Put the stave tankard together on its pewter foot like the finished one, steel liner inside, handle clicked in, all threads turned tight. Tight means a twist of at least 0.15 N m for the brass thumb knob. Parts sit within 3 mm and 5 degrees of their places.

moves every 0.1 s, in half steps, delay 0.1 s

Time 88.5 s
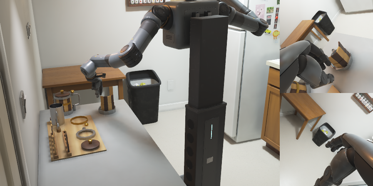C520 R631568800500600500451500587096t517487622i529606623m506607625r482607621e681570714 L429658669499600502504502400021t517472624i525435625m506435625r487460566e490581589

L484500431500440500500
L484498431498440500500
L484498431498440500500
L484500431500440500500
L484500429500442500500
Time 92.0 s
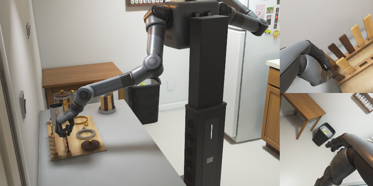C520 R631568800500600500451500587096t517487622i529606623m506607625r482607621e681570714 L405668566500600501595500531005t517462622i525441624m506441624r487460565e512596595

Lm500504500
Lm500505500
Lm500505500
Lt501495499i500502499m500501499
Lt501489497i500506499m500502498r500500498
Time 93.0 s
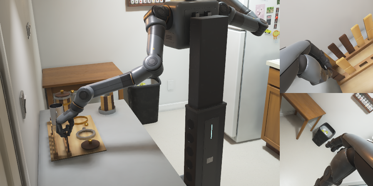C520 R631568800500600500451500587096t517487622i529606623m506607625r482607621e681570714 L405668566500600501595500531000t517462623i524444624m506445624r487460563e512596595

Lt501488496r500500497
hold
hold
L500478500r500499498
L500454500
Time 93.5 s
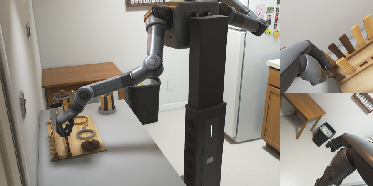C520 R631568800500600500451500587096t517487622i529606623m506607625r482607621e681570714 L405667566500600500595500531000t517462623i524444623m506446624r487460559e512595594

L500428500500498500500
L502410500r500499499
L500400504500502500500
L499398508500504500500
L493408529500514500500m500507496r500499499
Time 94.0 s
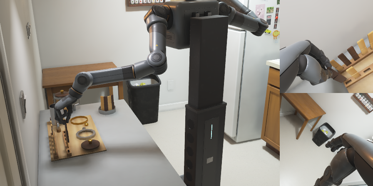C520 R631568800500600500451500587096t517487622i529606623m506607625r482607621e681570714 L405645567499600500595501530000t517462623i524444623m506446624r487458557e517588588

L488422556500524500500
L485448582500536498500e492500499
L483472599500544500500e485510508
L480490607502548500500e480500502
L480496609502550500500
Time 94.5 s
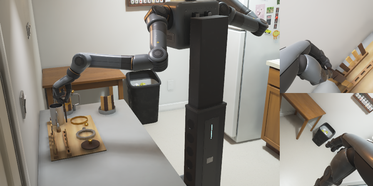C520 R631568800500600500451500587096t517487622i529606623m506607625r482607621e681570714 L401630590499600500600501495000t517462623i524444623m506446624r486457556e515586586

L482500607500550500500
L486500604500550500500
L491500602502552500500
L495500601502554500500
L499500597502556502500
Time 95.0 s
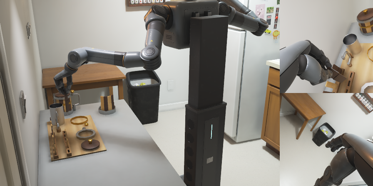C520 R631568800500600500451500587096t517487622i529606623m506607625r482607621e681570714 L398630619499600500585501448000t517462623i524444623m506446624r486457556e505583586

L502500592502556502500
L508500588500556500500
L514498585500558500500
L519500580502558500500
L521500576502558500500
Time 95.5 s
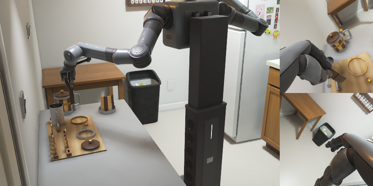C520 R631568800500600500451500587096t517487622i529606623m506607625r482607621e681570714 L401630643498600501546502411000t517462623i524444623m506446624r486457556e493581588

L524498572502560500500
L530500569500560498500
L532500567500560500500
L533500565502560500500
L535500562502560498500
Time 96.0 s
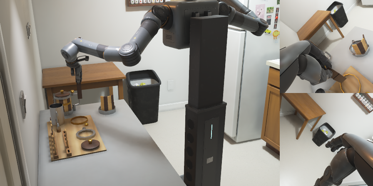C520 R631568800500600500451500587096t517487622i529606623m506607625r482607621e681570714 L408630661499600502495502400000t517462623i524444623m506446624r486457556e481580595

L535500562500560498500
L533498565500560500500
L533498565502560500500
L533500565502560500500t500488496i500506498
L533506563500558500500e449488550
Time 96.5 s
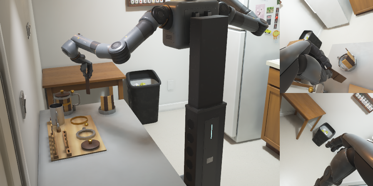C520 R631568800500600500451500587096t517487622i529606623m506607625r482607621e681570714 L419630680501600503436503423000t517462623i524444623m506446624r486457556e467579606

L533524559500556498500e454492554
L528544553500550498500e466508558
L521568540502536500500
L513586525502522500500
L507590511500510500500
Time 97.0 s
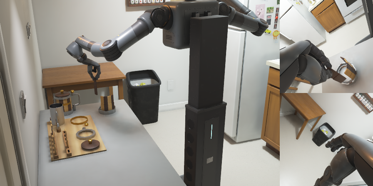C520 R631568800500600500451500587096t517487622i529606623m506607625r482607621e681570714 L425642692503600502412503453000t517462623i524444624m506446624r486457556e460582621

L502584502
L502566498
L502546500
L500524500
hold
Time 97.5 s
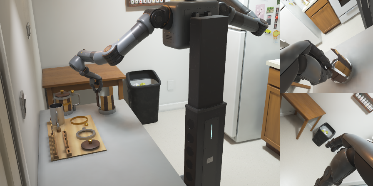C520 R631568800500600500451500587096t517487622i529606623m506607625r482607621e681570714 L426660693503600502411503455000t517462623i524444624m506446624r486457556e462588626

hold
hold
L500498500500502500500
hold
L504502504500504500500
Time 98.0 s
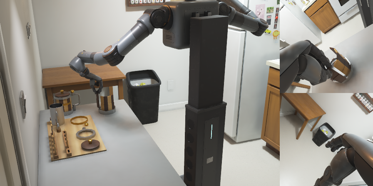C520 R631568800500600500451500587096t517487622i529606623m506607625r482607621e681570714 L426660693502600502410503456000t517462623i524444624m506446624r486457556e461588626

L507502505498508502500
L509502507498510502500
L509502507498508502500
L509504507
L509506505498502500500
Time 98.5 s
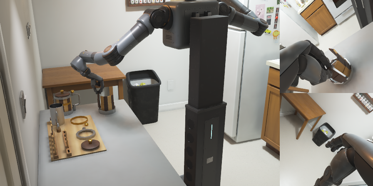C520 R631568800500600500451500587096t517487622i529606623m506607625r482607621e681570714 L428661695501600501408501461000t517462623i524444624m506446624r486457556e461588628

L506508503
L502510502500500500500
L500510500
L498506498
L498504498
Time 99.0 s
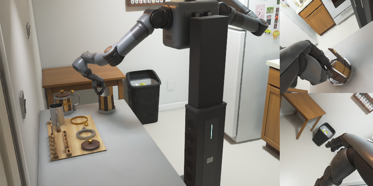C520 R631568800500600500451500587096t517487622i529606623m506607625r482607621e681570714 L428663695501600500408501462000t517462623i524444624m506446624r486457556e461589629

L500506498
L502508500
L502510500
L500510500
L500510500
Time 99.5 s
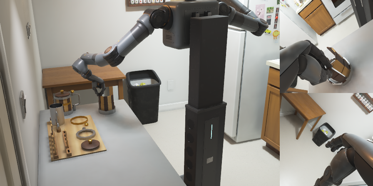C520 R631568800500600500451500587096t517487622i529606623m506607625r482607621e681570714 L428666695501600500408501462000t517462623i524444624m506446624r486457556e462590630

L500512500
L502512498
L502510498
L500506500
hold
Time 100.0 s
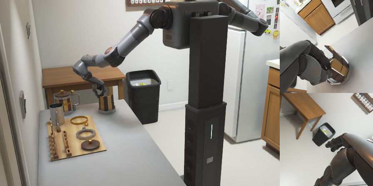C520 R631568800500600500451500587096t517487622i529606623m506607625r482607621e681570714 L429668695501600500408501462000t517462623i524444624m506446624r486457556e462591631

hold
Lt500492497i500505498m500505498
Lt500497499i500502499m500502499
Lt500501500i500499500m500499500
Lt500501500i500498500
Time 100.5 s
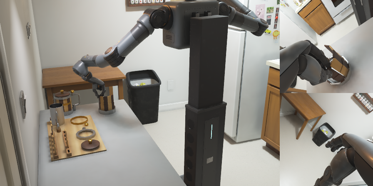C520 R631568800500600500451500587096t517487622i529606623m506607625r482607621e681570714 L429668695501600500408501462001t517463623i524444623m506446624r486457556e462591631

Lt500502500i500498500m500498500
Lt500502500i500497500m500497500
Lt500506500i501494501m500492500r500501502
Lt500507500i501494501m500491500r500501505
Lr500502506
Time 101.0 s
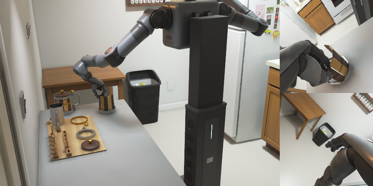C520 R631568800500600500451500587096t517487622i529606623m506607625r482607621e681570714 L429669695501600500408501462011t516467623i525438624m506440624r487458557e462591631

Lr500502506
Li500499500r500501505
Lr500500504
Li500499500
hold
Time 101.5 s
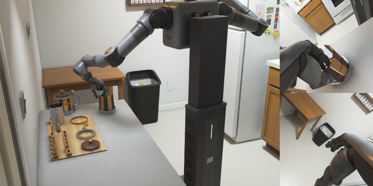C520 R631568800500600500451500587096t517487622i529606623m506607625r482607621e681570714 L429669695501600500408501462020t516471623i525435624m506435624r487460566e462591631

L500496500
L500476500
L500458496500496500500
L496458478500478500500
L492464463500460500500
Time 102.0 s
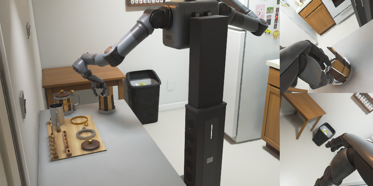C520 R631568800500600500451500587096t517487622i529606623m506607625r482607621e681570714 L428662693501600500411501455020t516471623i525434624m506435624r487460566e462589625

L488478449500446500500
L490490443502438500500
L490496443502436500500
L488498445500438500500
L486500445500438500500e552488440
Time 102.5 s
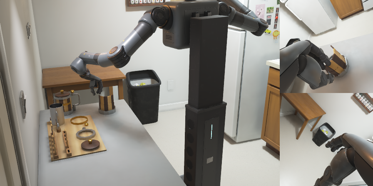C520 R631568800500600500451500587096t517487622i529606623m506607625r482607621e681570714 L425658680501600501444501417020t516471623i525434624m506435624r487460566e474586605

L488500445500438500500
L488498443500436500500
L488498443500436500500
L488500443500438500500
L488500445500438500500
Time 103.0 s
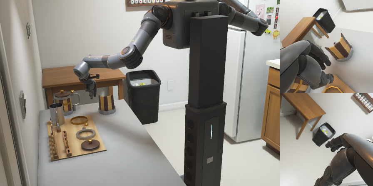C520 R631568800500600500451500587096t517487622i529606623m506607625r482607621e681570714 L421658662501600501507501400020t516471623i525434624m506435624r487460566e490584591

L488498445500438500500
L488498443498436500500
L487500437498436500500
L486500431500438500500
L484498425500438502500
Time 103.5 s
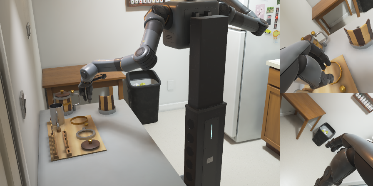C520 R631568800500600500451500587096t517487622i529606623m506607625r482607621e681570714 L418657647500600501558500418020t516471623i525434624m506435624r487460566e507585587

L481498422500440502500
L480500416498440500500
L480500410498442498500
L477500404500444500500
L477500400500444500500
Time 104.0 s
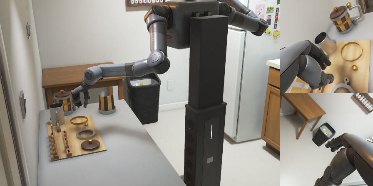C520 R631568800500600500451500587096t517487622i529606623m506607625r482607621e681570714 L412657621499600501595501468020t516471623i525434624m506435624r487460566e520592591

L476500394498448498500
L474498390498450498500
L473498388498452500500
L473502388498456500500
L476508398498462500500
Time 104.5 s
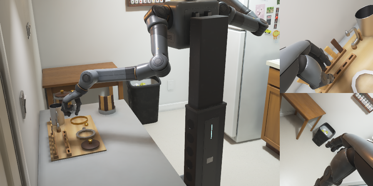C520 R631568800500600500451500587096t517487622i529606623m506607625r482607621e681570714 L405656594500600501599500510020t516471623i525434624m506435624r487460566e518596595

L478514416500468500500
L483522441500478500500
L490526469498488500500
L497516488498494500500
hold
